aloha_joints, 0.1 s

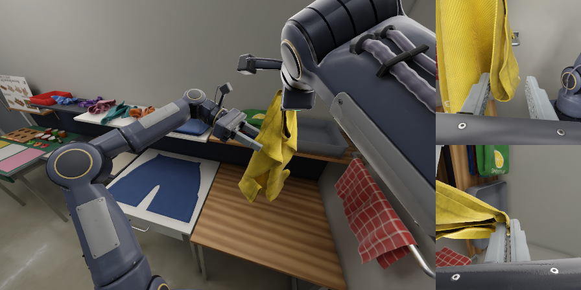R joints -101 23 -66 66 -31 65 -59, 458 -22 1516, 88 -1 -47, 47 8 88, 4. L joints 31 31 68 76 24 77 -73, 426 22 1383, -22 -93 -29, -97 23 0, 42. Torso joints 593. Base. Head 17 36. Camera 56 27 1624, 78 24 -58, 30 -95 0
[0.543, 0.545, 1.182, 1.324, 0.413, 1.343, -1.277, 0.38, -1.764, 0.395, -1.149, 1.146, -0.544, 1.133, -1.023, 0.03, 0.593, 0.000, 0.000, 0.000, 0.302, 0.620]

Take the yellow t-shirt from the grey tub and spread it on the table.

[0.544, 0.545, 1.182, 1.324, 0.413, 1.343, -1.277, 0.38, -1.765, 0.395, -1.149, 1.145, -0.544, 1.133, -1.022, 0.05, 0.593, 0.000, 0.000, 0.000, 0.301, 0.620]
